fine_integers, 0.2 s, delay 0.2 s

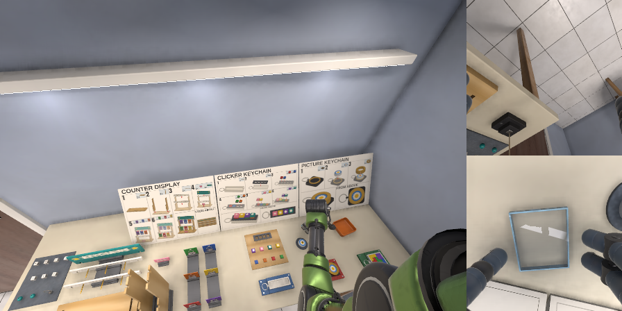R 467 -481 858, 0 0 -100, -39 92 0, 67, tips 0 -43 145, 12 41 146, -12 41 147. L 93 581 977, 1 34 -94, -74 63 22, 126, tips 0 75 145, 12 -74 147, -12 -74 147. Base. Camera 113 -15 1751, 71 -13 -69, -18 -98 0
46728,-48055,85807,6239,-30747,-66,6689,0,-4264,14543,1151,4149,14631,-1152,4119,14664,9303,58074,97652,-12030,27036,4636,12610,0,7517,14544,1151,-7406,14654,-1151,-7407,14654,0,0,0

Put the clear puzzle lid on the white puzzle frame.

46806,-48062,83644,6076,-30763,-77,6729,0,-4332,14545,1151,4155,14669,-1152,4110,14662,9306,58077,97652,-12028,27032,4649,12610,0,7520,14542,1151,-7410,14652,-1152,-7410,14652,-4,-14,-1
